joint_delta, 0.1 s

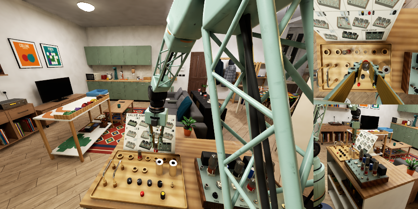R joints -2 17 120 1 42 32, 624 22 1066, 3 1 -100, -51 -86 -2, 25. Torso joints 75. Base. Head -17 20. Camera 69 183 1545, 90 -27 -34, -29 -96 0

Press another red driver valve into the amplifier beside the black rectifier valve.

R529471541492502470476 B500500500
